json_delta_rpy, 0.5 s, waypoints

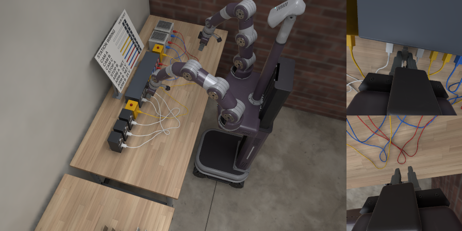R 349 -313 182, 21 0 -98, 0 -100 0, 22. L 588 74 60, 31 0 -95, -1 -100 0, 17. Base. Camera 132 1064 1551, 15 -50 -85, -96 -29 0

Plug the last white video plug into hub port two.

{"right": {"position": {"x": -0.3, "y": 0.0, "z": 0.1}, "rotation": {"roll": -0.1, "pitch": 0.0, "yaw": 0.0}}, "left": {"position": {"x": 13.1, "y": 0.3, "z": 0.2}, "rotation": {"roll": 0.0, "pitch": -0.3, "yaw": 0.0}, "grip": 0.00}, "base": {"forward": 0.2, "left": 0.1, "turn_left": 0.0}}
